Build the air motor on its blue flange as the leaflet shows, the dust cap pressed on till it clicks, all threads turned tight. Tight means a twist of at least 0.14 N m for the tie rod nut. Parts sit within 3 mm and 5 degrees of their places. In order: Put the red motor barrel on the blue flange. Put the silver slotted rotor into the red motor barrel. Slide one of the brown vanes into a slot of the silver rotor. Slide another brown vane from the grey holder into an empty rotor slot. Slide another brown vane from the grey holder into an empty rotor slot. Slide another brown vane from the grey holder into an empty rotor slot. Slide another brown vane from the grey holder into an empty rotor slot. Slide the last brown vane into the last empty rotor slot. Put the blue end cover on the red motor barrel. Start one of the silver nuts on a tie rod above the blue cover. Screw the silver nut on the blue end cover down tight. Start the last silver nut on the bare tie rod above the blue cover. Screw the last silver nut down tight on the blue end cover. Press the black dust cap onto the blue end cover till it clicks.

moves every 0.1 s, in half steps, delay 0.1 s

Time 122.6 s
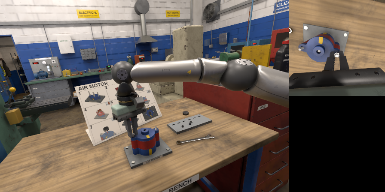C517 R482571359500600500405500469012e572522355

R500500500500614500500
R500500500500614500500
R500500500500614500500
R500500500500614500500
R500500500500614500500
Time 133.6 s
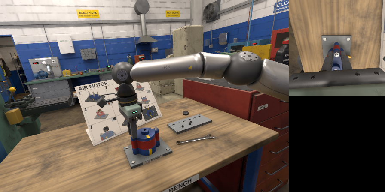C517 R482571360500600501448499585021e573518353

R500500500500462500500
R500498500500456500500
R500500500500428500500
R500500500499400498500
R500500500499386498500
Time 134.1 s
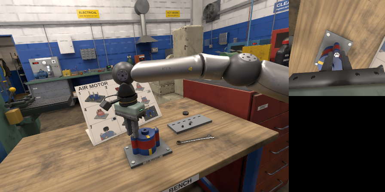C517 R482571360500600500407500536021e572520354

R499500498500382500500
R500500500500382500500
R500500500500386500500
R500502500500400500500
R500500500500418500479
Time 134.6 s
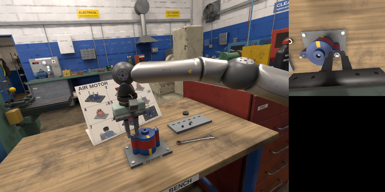C517 R482572359500600500418500443021e572522356

R500500500500452500500
hold
hold
R500500500500508500500
R500500500500550500500e496502500
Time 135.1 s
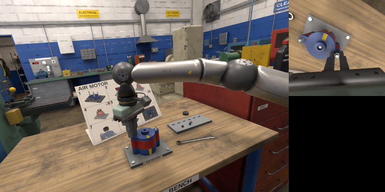C517 R482572359500600500438500422012e572523356

R500500500500594500500
R501500502500612500500
R500500500500614500500
R500500500500616500500
R500500500500616500500
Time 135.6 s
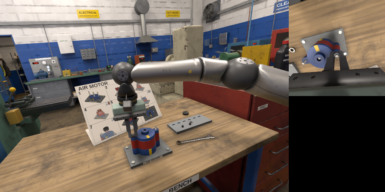C517 R482572359500600500400500501012e572521355

R500500500500616500500
R500500500500616500500
R500500500500616500500
R500500500500616500500
R500500500500616500500
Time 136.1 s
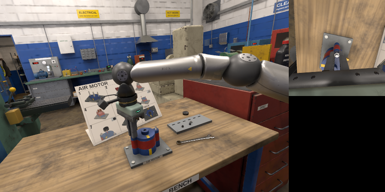C517 R482572359500600500456500590012e572518353

R500500500500616500500
R500500500500616500500
R500500500500612500500
R501500502500584500500
R501500502500554500500
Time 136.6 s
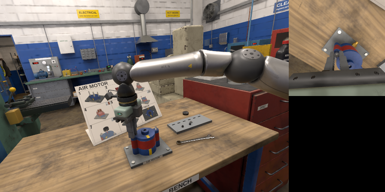C517 R482572359500600500557500582012e572515351

R501500502500540500500
R500500500500538500500
R500500500502538499500
R501500502502538499500
R501500502500540500500
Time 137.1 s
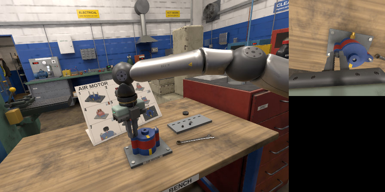C517 R482572359500600500584500554012e572514350

R501500502500542500500
R501500502500532500500
R501500502500520500500
R501500502500514500500
R501500502502514499500
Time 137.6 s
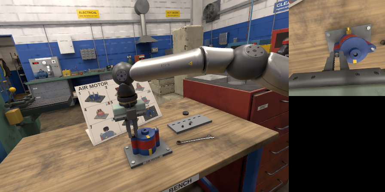C517 R482572359500600500596500527012e572513349

R501500502502514499500
R501500502500516500500
R501500502500526500500
R501500502500536500500
R501500502500530500500
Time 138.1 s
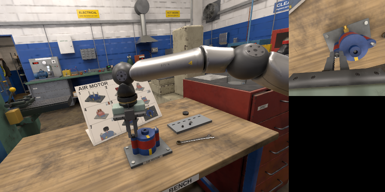C517 R482572359500600500600500507012e572512348

R501500502500520500500
R501500502500516500500
R501500502502514499500
R501500502502514499500
R501500502500516500500
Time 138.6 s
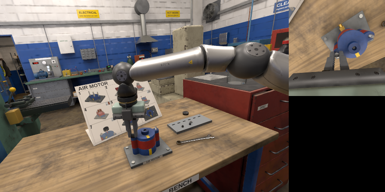C517 R482572359500600500599500489012e572511348

R501500502500516500500
R501500502500516500500
R501500502500516500500
R501500502502516499500
R501500502502516499500
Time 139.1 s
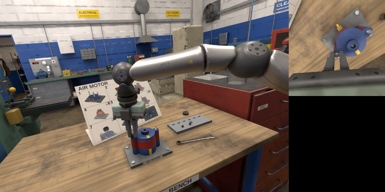C517 R482572359500600500597500475012e572511347

R500500500500500500500
hold
hold
hold
hold
R500500500500500500510
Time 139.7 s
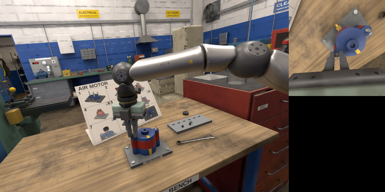C517 R482572359500600500597500474012e572511347

R500500500500500500509
hold
R500494500500498500500
R503482501500496500500
R515470508500486500500
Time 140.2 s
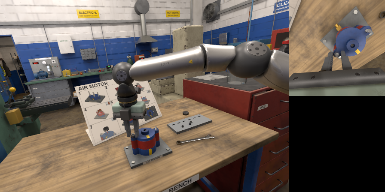C517 R482571360500600500597500475021e572510347

R529462519500472500500
R544458532500454500500
R560460540500438500500
R570466548500428500500
R573476549500424500500
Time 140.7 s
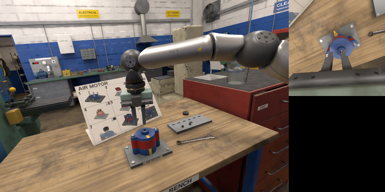C517 R494561367499600500599500516021e586502354

R573488549500424500500
R573496549500424500500
R573500549499424498500
R572500547499424498503
R573500549500422500500
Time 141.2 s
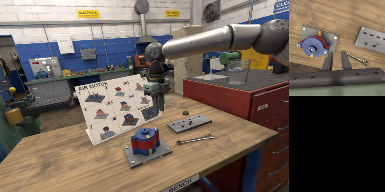C517 R516558382500600500557500582024e605497364

R575500548500422500500e570504535
R572502547500424500500e568508534
R571504550500424500500e566510530
R569516546500428500500e563514529
R565534542499434498500e559522529
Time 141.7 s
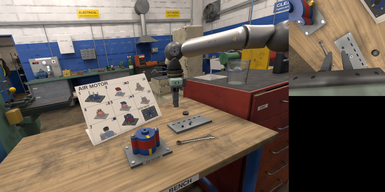C517 R534559394499600500495500600024e624499373

R557552539501438497500e553530530
R553568536502442499500
R547574533500450500500
R543572528500458500500
R529560519500468500500
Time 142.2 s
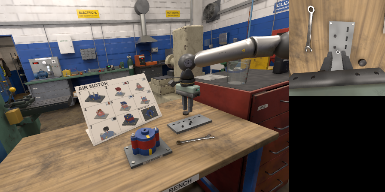C517 R549576404500600500444500583024e637508381

R517542512500482500500
R507524505500492500500
hold
hold
hold
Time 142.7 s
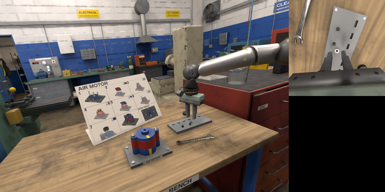C517 R553584407500600500434500575024e639511383

R500508500
R500516500
R500524500
R500526500
R500522500
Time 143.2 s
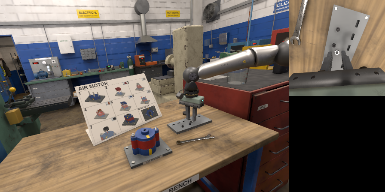C517 R553588407500600500434500575024e639513384

R499514498
R499508498
R500502500499500498476
hold
R500500500500500500500
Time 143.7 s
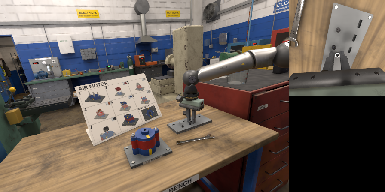C517 R553590406501600500434500575012e638514384

hold
R500500500
R498492501500498500500
R495482498500494500500
R486472489500484500500
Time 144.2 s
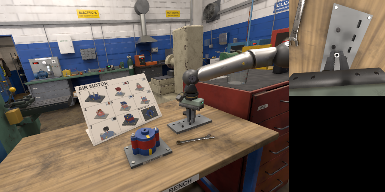C517 R552588406500600500433500574012e638513384

R474468479500470500500e485502501
R459468467500452500500
R448472458500438500500
R441474453500430500500
R440474454500428500500
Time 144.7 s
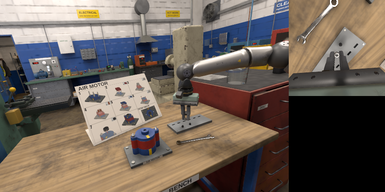C517 R541580397500600500406500534012e630514384

R439474452500428500500
R439474452500428500500
R439476452500428500500
R439476452500426500500
R439474452500426500500e438516488
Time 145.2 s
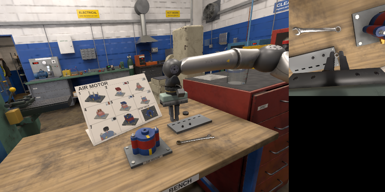C517 R524573384500600500406500465012e614516381

R439474452500428500500
R440476451500428500500
R441476453500430500500
R450484462500440500500
R461494470500454500500
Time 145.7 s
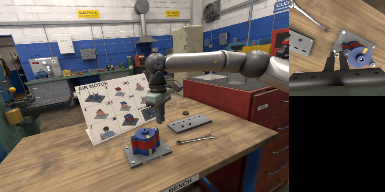C517 R508567371501600500447500415012e597519375

R477502480500470500500
R488508490500486500500
hold
R500502500
hold
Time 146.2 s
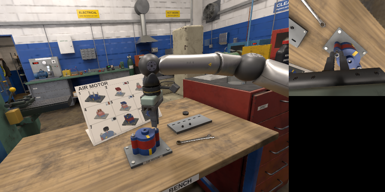C517 R505568368501600500459500409012e594520374

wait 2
R500502500501498502500
hold
R501506502
R501510502
R500512500
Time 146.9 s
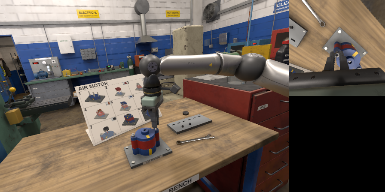C517 R505569368500600501460500408012e594521374

R500512500
R500510500
hold
hold
R500504500498550501500
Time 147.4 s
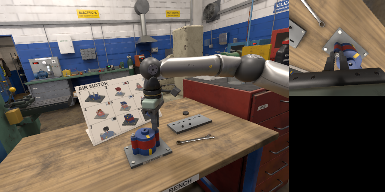C517 R505570368500600501460500408012e594522374

R500504500498600501500e503490496
R500504500500616500500
R500504500500618500500
R500504500500618500500
R500504500500618500500
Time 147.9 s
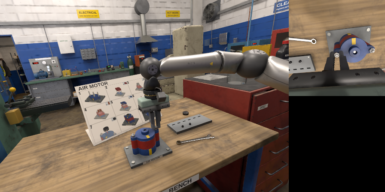C517 R505571368500600500400500498012e595516372

R500504500500618500500e503482492
R500504500500618500500
R500504500500618500500
R500504500500618500500
R500504500500618500500
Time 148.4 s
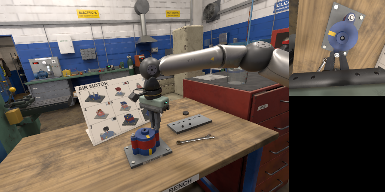C517 R505571368500600500455500589012e595510369

R500504500500618500500
R500504500500618500500
R500504500500616500500e499480485
R500504500500616500500
R500504500500618500500
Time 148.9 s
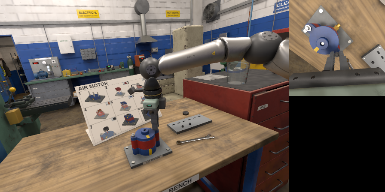C517 R505571368500600500560500580012e594504364

R500504500500618500500
R500504500500618500500
R500504500500616500500
R500504500500616500500e494484478
R500504500500618500500
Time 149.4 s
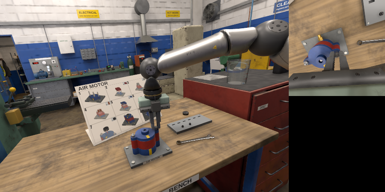C517 R505571368499600500598500481012e593497357

R500504500500618500500
R500504500499618498500
R500504500499608498500
R500504500500568500500
hold
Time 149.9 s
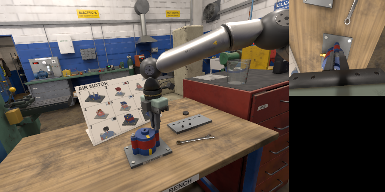C517 R505571368500600500551500414012e591493350

hold
hold
R500500500500500500500
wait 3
R500500500500500500510
R500500500500500500509
hold
